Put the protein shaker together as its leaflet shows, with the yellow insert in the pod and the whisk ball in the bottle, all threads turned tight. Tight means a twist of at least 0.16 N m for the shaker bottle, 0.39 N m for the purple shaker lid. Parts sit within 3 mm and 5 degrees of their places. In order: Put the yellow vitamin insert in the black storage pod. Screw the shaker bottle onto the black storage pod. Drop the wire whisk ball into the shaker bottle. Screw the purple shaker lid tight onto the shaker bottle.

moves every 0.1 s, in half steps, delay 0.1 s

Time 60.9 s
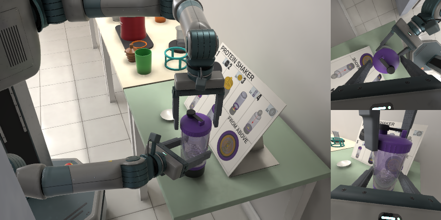C539 R527685431569530566569500427085e395662384 L524661428500600500401500490107e508596512

hold
L497498500500500500474
hold
hold
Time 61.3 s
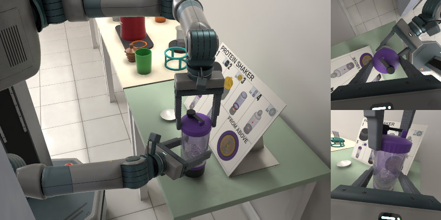C539 R527685431569530566569500427085e395662384 L524661428500600500401500489093e508596512

hold
L497498500502514499500e498492491
L497498500502542499500
L497498500502574499500
L497498500500606500500
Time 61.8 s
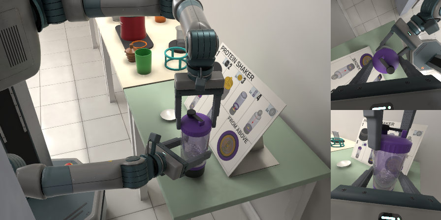C539 R527685431569529566569500427085e395662384 L524661428500600500400500501093e508595512

L498498501500624500500
L498498501500634500500e499504496
L497498500500636500500
L497498500502638499500
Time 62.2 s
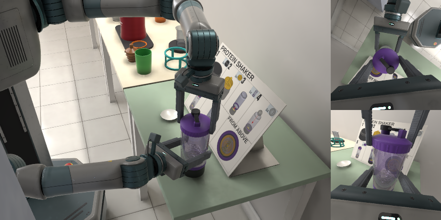C539 R527685431569530566569500427085e395662384 L524661428500600500423500564093e508596512

L497498500502638499500
L496498501500638500500e499502493
L496498501500638500500
L497498503500638500500
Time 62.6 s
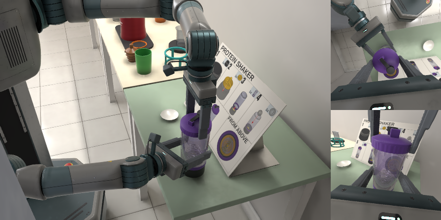C539 R527685431569530566569500427085e395662384 L524662428500600500490500600093e508597512

L496498501502630499500
L497498500502616499500e499504493
L497498500502596499500
L497498503500576500500
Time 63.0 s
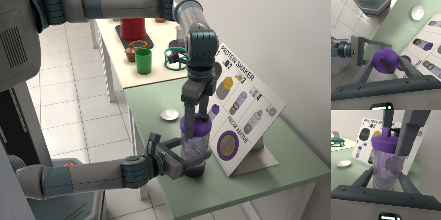C539 R527685431570530565569500427085e395662384 L524662428500600500558500582093e508597512

L497498503500556500500
hold
hold
hold
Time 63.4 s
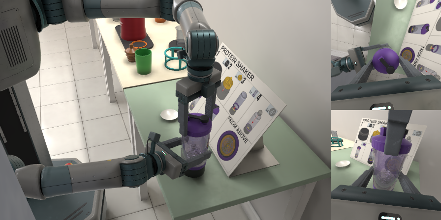C539 R527685431571530564567500426085e394662383 L524662428500600499578501563093e508598512

L496498501502506499500
hold
L496498501502504499519
hold
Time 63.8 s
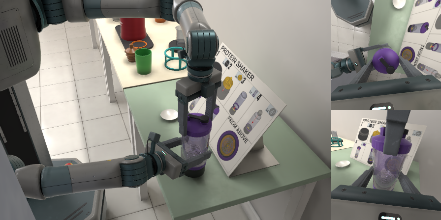C539 R527685431571530564567500426085e394662384 L524662428500600499579500562093e508598512

hold
hold
R496498501500500500527 L497496500500502500500
hold
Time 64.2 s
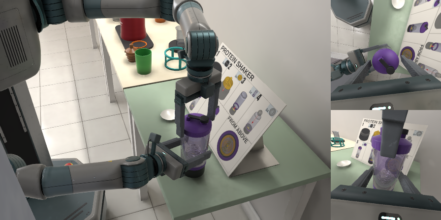C539 R527685431569530566569500427085e395662384 L524662428500600500579500561112e508598512

hold
hold
R496496498 L497494500
R487490490 L496478501
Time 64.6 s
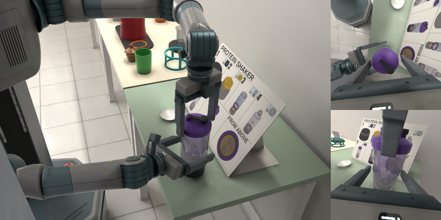C539 R527685431569530566569500427112e395662384 L524662428500600500580500560112e508598512

R474482478 L496458501
R453470459 L496428501
R437462443 L497406500e494452487
R427462434 L496396498
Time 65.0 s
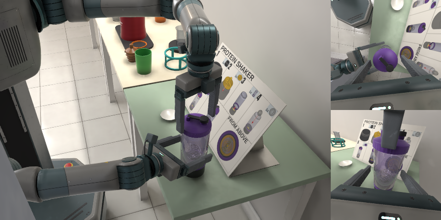C539 R523683427569530566569500427112e389662377 L524655428500600500580500560112e508594512

R422466432 L496400498
R424478433 L497420500
R430486438 L498440501
R442494449 L498464501
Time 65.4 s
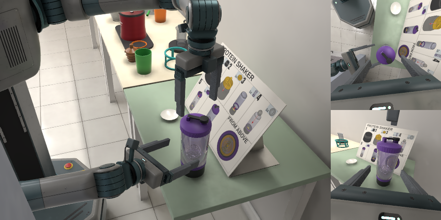C539 R511678416570530565569500427112e377662366 L524640428500600500580500560112e507586511

R457496463
R473498481
hold
hold
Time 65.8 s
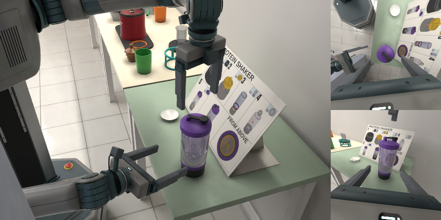C539 R504678410569530566569500427112e372663363 L524637428500600500580500560112e507585510

hold
hold
hold
hold
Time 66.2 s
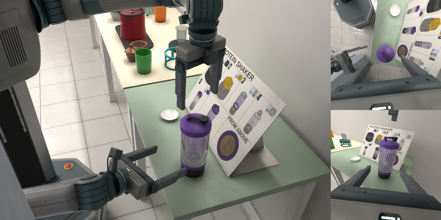C539 R504678410569530566569500427112e372663363 L524637428500600500580500560112e507585510

hold
hold
hold
hold
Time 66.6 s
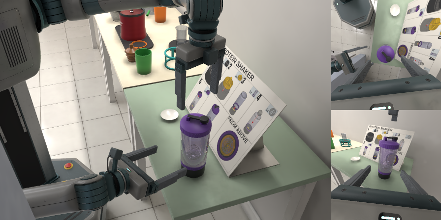C539 R504678410569530566569500427112e372663363 L524637428500600500580500560112e507585510

done
